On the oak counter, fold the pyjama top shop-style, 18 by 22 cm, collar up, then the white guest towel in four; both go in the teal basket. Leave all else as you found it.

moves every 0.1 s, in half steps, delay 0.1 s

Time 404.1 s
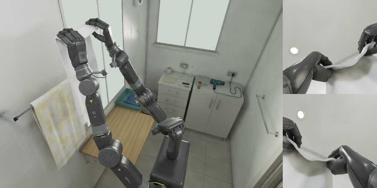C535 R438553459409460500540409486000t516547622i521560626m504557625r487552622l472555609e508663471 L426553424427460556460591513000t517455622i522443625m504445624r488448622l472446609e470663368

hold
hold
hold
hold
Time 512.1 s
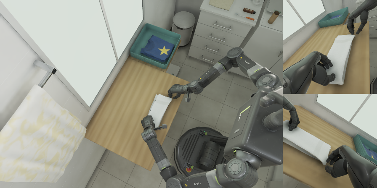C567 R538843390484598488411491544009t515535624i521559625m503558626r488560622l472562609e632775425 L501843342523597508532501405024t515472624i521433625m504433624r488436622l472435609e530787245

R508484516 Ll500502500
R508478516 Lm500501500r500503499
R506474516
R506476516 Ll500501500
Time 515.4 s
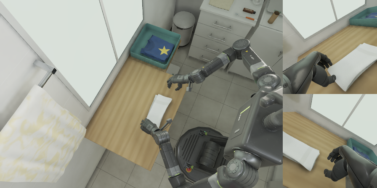C567 R538825399482598486411490544033t515523624i521571625m504570625r487571622l473573609e637763432 L497829336506597525581510442033t515477625i521429625m504429625r487428621l473427609e539793235

L500498500
hold
hold
R488498486t500504500i500496500m500496500r500495500l500495500 L502500503500498500500t500494500i500504500m500504500r500505500l500505500
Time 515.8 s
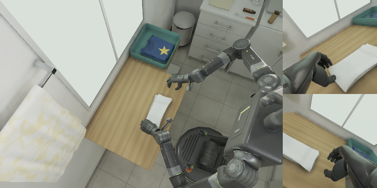C567 R538825400482597486411490544033t515523624i521571625m504570625r487571622l473573609e637763432 L497829336506597525583510445033t515477625i521429625m504429625r487428621l473427609e540793235

R473500475497498499500 L504500509499494498500
R462504465496498498500t500504500i500496500m500496500r500495500l500495500 L504504514498492497500i500504500m500504500r500505500l500505500
R458506463496500498500t500503500i500496500m500497500r500497500l500497500 L504506514499490496500t500499500i499500500m500499500r500503500l500503500
R457510461496500498500t501506499m500499500 L506508516501490497500t500494499i500503500m500501500
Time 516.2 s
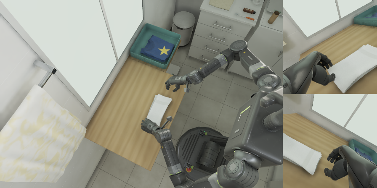C567 R533826396483597484410491544025t515527624i521567625m504567625r487567622l473569609e631765430 L497829338506597525585508447024t515472625i521433625m504433625r487433621l473431609e540795238

R457512461496500498500t500500501i500499500m500499500 L507510517501490497500t500499500i500502500m500502500
R460516462496500498500t500503500i500498500m500499500 L507512517499492496500t500496499m500501500
R465518466496500498500t501511497i500493498m500496499e457514478 L506514516498492497500t501491498i500505499m500503500
R471520471496500498500t500499500i500500501m500499500e462512480 L504514514498496497500t500502500i500501500m500501500
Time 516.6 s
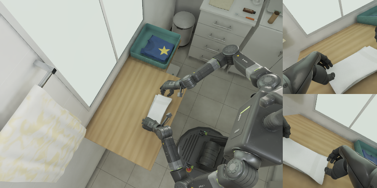C567 R524828388485597481410495544020t515529624i521564625m504565625r487565622l473567609e621770425 L498832341507596525588506453019t515469624i521435625m504434625r487435621l473433609e542797243

R474522476t500496501i500502501e468512481 L505516511498498497500
R481526479498500497500i500504501m500502501e475514481 L504518509
R483528482496500498500 L504520509499500498500
R488528486 L504522507499500496500
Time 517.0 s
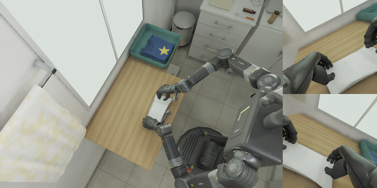C567 R518834383487597479410498544019t515530624i521564626m504564625r487565622l473567609e614772421 L499836344509597524589503455019t515470624i521436625m504435625r487435621l473433609e543799247

R491530489499500498500 L503522505
R494526492499500498500 L502520503499500498500
R497522495 L502516503
R501512497 L503508501
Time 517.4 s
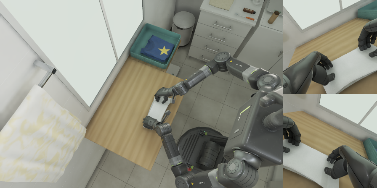C567 R516840380489597477410500544020t515529624i521564626m504564625r487565622l473567609e611776418 L499841346511597523589501455020t515470624i521436625m504435625r487435621l473433609e543799249

hold
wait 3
R500500500
L503500501
hold
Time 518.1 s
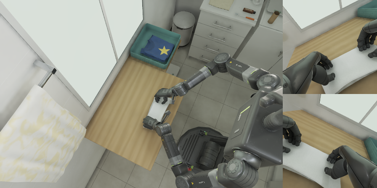C567 R515842380488597477410500544020t515529625i521564626m504564625r487565622l473567609e611777417 L499842346511597523589501455020t515470624i521436625m504435625r487435621l473433609e544800249

R502498499
hold
Lr500500501
R502500499 L502500499
hold
R507500496 L507500496m501501500
R513498494 L513500494
R518498491r500501499 L516500492r500500499
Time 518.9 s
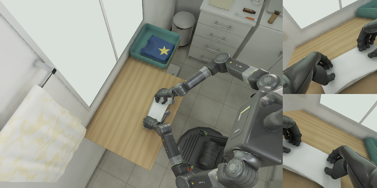C567 R516842380488597477410499544020t515529625i521564626m504564625r487565622l473567609e611777417 L500842346511597523589501455020t515470624i521436625m504435625r487435622l473433609e544800249

R521498488 L521498491499500498500m500501500
R523500487 L522498490m500500501
R524500489497500499500 L522500490
R525500488r500499501 L524500489m499500500
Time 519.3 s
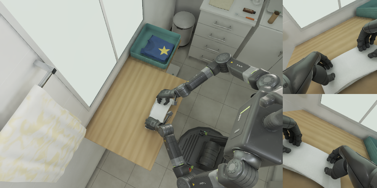C567 R519842378488597477410499544020t515529625i521564626m504565625r487566621l473567609e614778418 L503842344511597523589500455019t515470624i521436625m505436625r487435621l473433609e546801247

R525500488 L525498488
R527500487 L527500487500498500500r501501500
R529500486m500499500 L527500487
R529498486 L527498487
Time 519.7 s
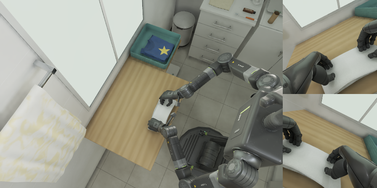C567 R525842376489596476410500544020t515529624i521564626m504565625r487565622l473567609e618779418 L508843342511597523590500456019t515470624i521436625m504436625r488435621l473433609e548802244

R529500486 L527500487
R529500486 L527500487r499500500
R526500485 L525500488
R525500488r500499500 L524498489
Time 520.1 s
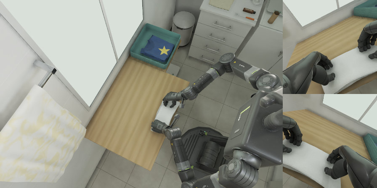C567 R530842373488596476410500544020t515529624i521564626m504564625r488565622l473567609e621780419 L514843339511597523590500456019t515470624i521436625m504436625r488435621l473433609e552803241

R524500489m500500499 L524500489m501500500
R521498488 L522500490
R519500489 L521500491
R518500491 L519500492501500497500r500500501
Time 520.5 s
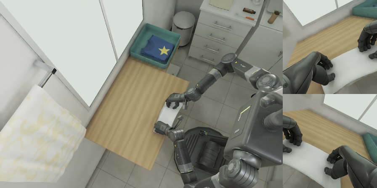C567 R535842370488596476410500544020t515529624i521564626m504564625r488565622l473567609e624781419 L518843337511597523590500456019t515470624i521436625m504435625r487435621l473433609e554804238

R516500492m500500501 L514500493m500501500
hold
R503500498 L503500498
hold
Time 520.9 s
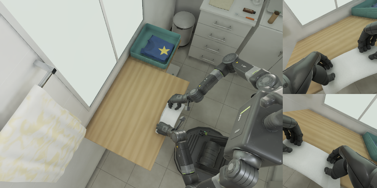C567 R538842369488596476410500544020t515529624i521564626m504564625r488565622l473567609e626782419 L521843336512597523590499456019t515470624i521436625m505436626r487435622l473433609e555804236

Lr500500499
Rr500500499 Lm499500499
hold
R502494499 L502496499501500502500
R503488501502502503500m500501500 L502488499502500503500
R506480501502502506500t500499500i500501500m500502500r500501500l500501500 L504480499503500505500t500502500i500499500m500499500r500498500l500499500
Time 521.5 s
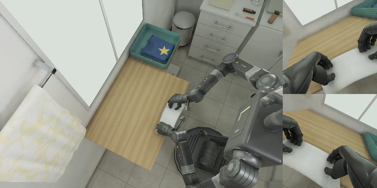C567 R538842369488596476410500544020t515529625i521564626m504564625r488565621l473567609e626782419 L521842336511597523590500456019t515470624i521436625m504436625r487435621l473433609e556804236

R507476500503500508500r500501501 L506476498504500507500
R507476500504500509500t500497500i500503500m500503500r500504501l500503500 L509474499506500508500t500504500i500496500m500496500r500497500l500497500
R508478497504500509500 L509476499507500510500
R509480496505500511500t500495500i500505500m500504500r500504500l500505500 L511478498508500512500t500504500i500495500m500495500r500496500l500495500
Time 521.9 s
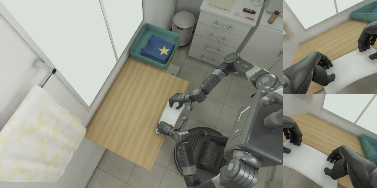C567 R539838369483596479411494544024t515527625i521566626m504567625r488567622l473569609e629781420 L523838336506596526590506456025t515473624i521433625m504433625r487433621l473431609e557804235

R511482498506500513500r500503500 L511482495509500513500
R514488496507500517500t500496500i500504500m500504500r500503500l500504500 L514488493508500516500t500504500i500496500m500496500r500495500l500495500
R516492492508500519500t500497500i500503500m500503500r500503500l500503500 L517494493509500518500
R521498488510500522500t500496500i500504500m500504500r500504500l500504500e532516493 L522498490512500521500t500505500i500495500m500496500r500495500l500496500
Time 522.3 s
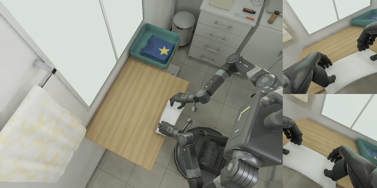C567 R541835369473595483412482544034t515523625i521571626m504571625r487571622l473574609e633783420 L525835335496595532588518457034t515477624i521429625m504428625r487428621l473426609e561805231

R525502488511500524500t500496500m500504500r500504500l500504500 L525500488514500524500r500497500
R530502484512500528500t500496500i500503500m500504500r500504500l500504500 L530502484516500528500t500505500i500495500m500495500r500496500l500495500
R534502482514500532500t500496500i500504500m500504500r500504500l500503500 L534502482517500529500e569500466
R535502484514498532500t500496500i500504500m500503500r500504500l500503500 L534502482516500530500t500505500i500496500m500495500r500495500l500495500
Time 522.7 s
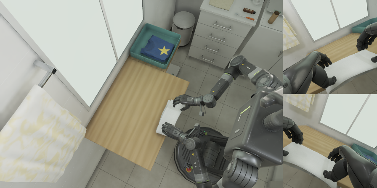C567 R546834366456589491417463541043t515518625i521575626m504576625r487576622l473579609e641787418 L530835332480589542583538460044t515482624i521423625m503424625r487423621l473421609e572806225

R532502486514498532500t500496500i500504500m500504500r500504500l500504500 L530502484516500530500
R525504488513500530500t500496500i500503500r500503500 L525504488514500529500t500505500i500496500m501496500r500495500l500496500
R519508489513500530500t500496500i500504500m500504500r500504500l500504500 L521508491514500529500
R515514490513500527500t500496500i500504500m500503500r500504500l499503500e514518478 L514516493513500527500t501505500i500496500m500496500r500496500l500496500e559500502
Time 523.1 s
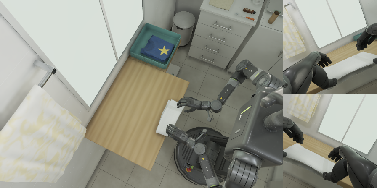C567 R552835363437578499427442536052t515513625i521580626m504581626r487581622l473583609e650791413 L535835330462577551573559465054t514487624i521419625m504419625r487418621l473416609e588806220

R514524493512500525500t500496500i500505500m500504500r500504500l500503500e507518478 L513526494512500525500i500496500r500497500
R512532492512500525500t500496500m500504500r500503500l500503500 L513532494512500525500t500504500i500496500m500496500r500496500l500497500
R510536493511500524500t500495500i500504500m500505500r500504500 L511536495511500524500t500504500i500496500m500496500r500497500l500498500
R508534494512500521500i500503500r500504500l500501500 L507534496510500522500i500497500r500497500l500498499
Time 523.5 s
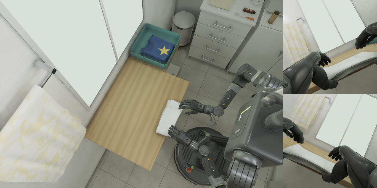C567 R555839362424564505440426530062t514509625i521585626m504585625r487586622l473588609e652795408 L538840328449564557560574471063t515492624i521414625m504414625r487413621l473411609e596806220

R505532497509500518500l500502499 L505530497509500518500
R503524498506500513500 L503522498507500514500
R502518499504500509500 L500516500504502509500
R496512501503500505500l500499500 L497512502503502505500l499496499
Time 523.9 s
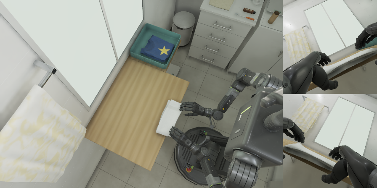C567 R556845361416554509449418525067t514506625i521588626m504588625r487589622l473590609e651799403 L539845328442554561551583475067t515494624i521412625m504412625r487411621l474413610e590807222

R489508505502500503500 L489508505502500503500
R484506508502500503500l500499501 L486506507
R482506509 L481506508501500502500
R482504509 L481504508501500502500
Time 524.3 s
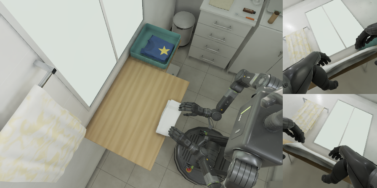C567 R554847362415551510452416524067t514505625i521588626m504588625r487589622l473589609e650800401 L537847329441552562549584476067t515494624i521412625m504412625r487411621l473409609e588808224

R481502508500500500500l500501500 L481502508
R486500507 L486500507
R491500504
hold
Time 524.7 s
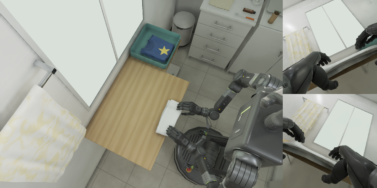C567 R551847364415551510452415524067t514505625i521588626m504588625r487589622l473589609e648801401 L534847330440551562548585477067t515494624i521412625m504412625r487411621l473409609e586808226

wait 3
L498500501
R497500502 L497502502
hold
hold
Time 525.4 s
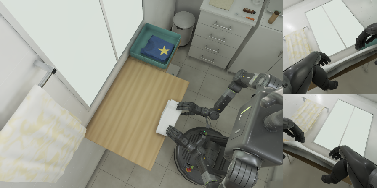C567 R550847364415551510452415524067t514505625i521588626m504588625r487589622l473589609e647801401 L534848330440551562548585477067t515494624i521412625m504412625r487411621l473409609e586808226

hold
R492500503501500502500r500499500 L491498504t500499500i500501500r500501500l500501500
R484500506t501504500i499498500m500499500 L484498506
R479500509t501501500i500499500 L479498509
R479500509t500504500i500499500m500498500 L479498509
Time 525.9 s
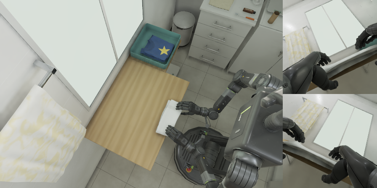C567 R549847365414550510453415523067t515506625i521588626m504588625r487588622l473589609e646801401 L533847331440551562548585477067t515494624i521413625m504412625r487412621l473410609e585809227

R482500509t500499500i500501500m501500500 L482498509
R484498508t500501500i500498500m500498500r500498500l500499500 L487500506t500497500i500502500m500503500r500503500l500502501
R489500505t500503500r500497500l500498500 L491500504t500495500i500503500m500501500
Rt500501500i500499500m500498500r500498500l499500500 Lt500497500m500502500l500503500
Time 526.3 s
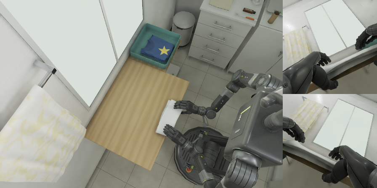C567 R546848366414550510453415523064t515508625i521587626m504587626r487588622l473588609e645801401 L529847333440551562548585477065t515493624i521413625m504413625r487413621l473410609e583809229

R500502500t500501500r500496500l499499499 Lt500497500r500503500l500504500
R500502500t500509500i500495500m500497500r500495500l499498499 L502498499t500490500i500505500m500503500r500505500l500505499
R502504499t500501500i500498500r500498500l499503499 Lt500498500i500502500m500502500r500502500l500501500
R502504499t500504500i500496500m500495500r500495500l499500498 L503498498t500496500i500505500m500505500r500505500l500504500
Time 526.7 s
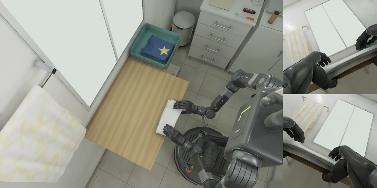C567 R545848366414550510453415523058t515511625i521584626m504584626r487583622l473583611e644801401 L529847333440551562548585477056t515487624i521417625m504415625r487417621l473416609e583809229

R503504498t500502500i500495500m500495500l500499499 Li500504500
R502504499t500504500m500495500r500495500 L502500499t500496500i500505500m500504500r500505500l500504500
R502504499t500504500i500495500m500495500r500496500l500495500 L502500499i500504500m500504500r500504500l500503500
R502504499t500507499i500496499m500497499r500494500l500492500 L502500499t500496500i500505500m500504500r500505500l500504500
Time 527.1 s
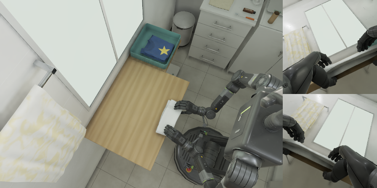C567 R546849366414550510453415523048t515516625i521578626m504578626r487578622l473583609e644801400 L530847332440551562548585477047t515483624i521422625m504420625r487422621l473420609e583809228

R502504499t501517497i500491499m500495499r500494500l500492500 L502498499i500504500m500504500l500504500
R502502499t500502500i500495500m500495500l500498500 L502498499t500497500i500505500m500504500r500505500l500504500
R502500499t500500501i500496500r500496499l500497500 L502500499t500497500m500504500l500504500e510502501
R503500498t500501500m500499500r500494499l500495500 L502500499t500496500i500505500m500504500r500505500l500504500
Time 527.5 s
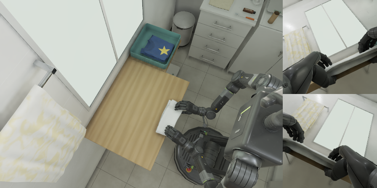C567 R546850366414550510453415523030t516528623i521571625m504573625r487574622l473575609e644802400 L530847332440551562548585477038t515480624i521428625m504425625r487428621l473425609e584809228

R503498498t501517496i500491498m500496499l500494500 L503498501m500504500r500503500l500504500
R503496498t502529490i499485496m500492497r500494500 L502498499t500496500i500505500m500504500r500504500l500504500
R502496499t503527490i499484496m500491498r500494500l500497500 L502500499t500496500m500504500l500504500
R502496499i499486496m500492498r500494500l500496500 L502500499t500496500i500505500m500504500r500505500l500505500
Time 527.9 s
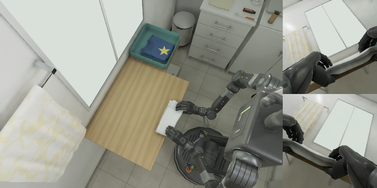C567 R547849365414550510453415523013t516539621i521565624m504569624r487570622l473570609e645802400 L531847332440551562548585477029t515476624i521433625m504430625r487432621l473430609e585809228

R503496501t502514494r500495500 L502500499t500496500m500504500
R504496499t502515493i500484495m500493498r500495499l500496500 L503500498t500496500i500505500m500504500r500505500l500505500
R504496499t502516493r500495499 L503500498t500496500m500504500
R503496498i500484495m501493498l500497500 L503498498t499496500i500505500m500504500r500505500l500505500
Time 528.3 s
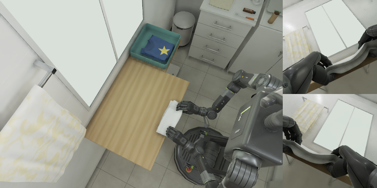C567 R548848365414550510453415523007t517543620i520565624m504565624r487565622l473566609e646801401 L532847331440551562548585477020t516471624i521438626m504435625r487437622l473435609e585809227

R502496499t502517492i499483495m501493498r501496500 Lt499496500m500504500
R502498499 L502498499500500500500t500495500i500506500m500504500r500506499l500505500
R502496499m500493498r500496500l500499500 L502498499t500495500i500507499m500505500r500507499l500505500
R502496499t502518491i500482494m500492497l500498500 L503498501t500494500i500508499m500505500l500505500
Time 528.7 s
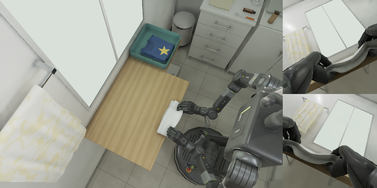C567 R549847365414550510453415523006t517543620i520565625m504564624r488563622l473563609e647801401 L532847331440551562548585477013t515468625i521441626m504439625r487440622l473441609e586809227

Li500509499m500506500r501506499l500505500
Rr500497499 L500500500500500500500t500497499i500507499m500506499r501507499l500505500
Rt502519491 Li499504498m500507499l500505500
Ri499482494 Li499503498m500508498r500507499l500504500
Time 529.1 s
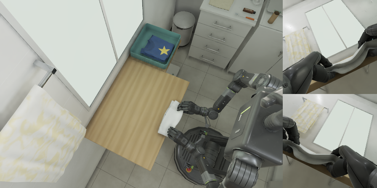C567 R549847365414550510453415523006t517543620i521564625m504563625r487561622l473561609e647801401 L533846331440550562547585477010t516469626i522445627m504443627r487445622l473447610e586809227

Lm500507499r500507499
Rm500492497r501497499l499499500 Li500500499m500508499r500502499
Ri500481494 Lt501482495i499509497m501505497r501504498
Rt502520491 Lt502470490i499516494m501508495r501506497
Rm501492497r500497499 Lt504459483i498522490m501511493r501506497
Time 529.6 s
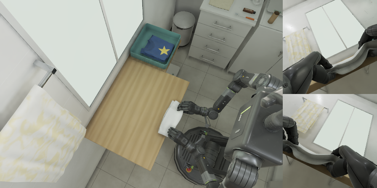C567 R549847365414550510453415523006t517543621i521564626m504563625r488561622l472560609e647801401 L533846331440550562547585477008t515471626i521448626m504447627r487448623l473451610e586809227

Ri499481493r500496499l500499500
Rt502521490m501491497 Lt503461483r502506497
Ri499480493m500491497
Lr501505498
Rl500499500
Rr500496499
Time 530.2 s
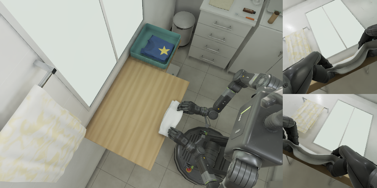C567 R549847365414550510453415523005t517543621i521564626m504563625r487560622l472558609e647801401 L533846331440550562547585477006t515468625i521448626m502447626r487449622l473451610e586809227

Rm501491496
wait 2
R498496501 L496502501
R497494499t502522489 L494498502
R496490501499500498500 L491496501
R494488502 L491492501499500498500
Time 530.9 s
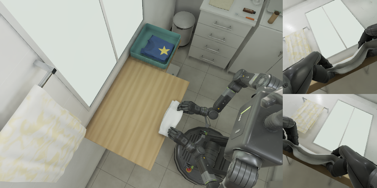C567 R549846365414550510453415523005t517543621i521564626m504562625r487559622l472558609e647801402 L533846331440550562547585477006t515468625i521447626m502447626r487450622l473451610e586809226

R492484506499500498500e494490513 L489488502498500497500
R491482504498500497500 L489484505499500496500r501504498
R489478505498500497500 L487480506499500496500
R489478505498500497500 L487478506499500496500
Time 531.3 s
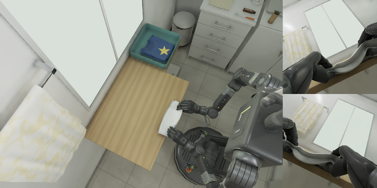C567 R548843365415552509451416524005t517543621i521564626m504562625r487557622l472558609e646799404 L531843332441552562549584476005t515468625i521447626m502447626r487451621l473451610e586808226

R487474506498500497500 L486474504498500497500
R487470506497500495500 L484472506497500495500
R484466508496500493500 L483468507497500492500
R481462508497500492500 L482462509497498492500
